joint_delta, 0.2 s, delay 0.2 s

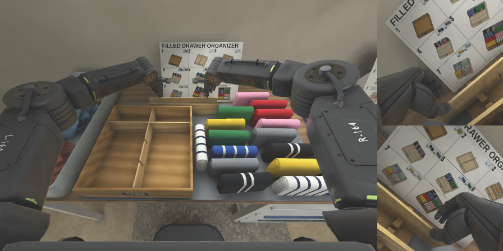R joints 97 16 -116 64 74 -49 60, 696 -89 109, 0 0 -100, 100 0 0, 18, tips 12 24 105, 18 54 106, 4 55 105, -10 55 102, -23 57 92. L joints 88 26 -98 66 64 -55 51, 697 142 109, 0 0 -100, -100 0 0, 18, tips 13 -24 105, 18 -55 105, 3 -55 105, -11 -55 102, -23 -57 91. Torso joints 679. Base. Head 0 50. Camera 132 0 549, 63 0 -77, 0 -100 0

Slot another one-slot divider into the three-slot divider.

R490498498496492507506493t501505499i500496499m500498499r500497500l500497500 L489497499493493510502495t500496499i500502499m501500500r501503500l500503500 B500500500
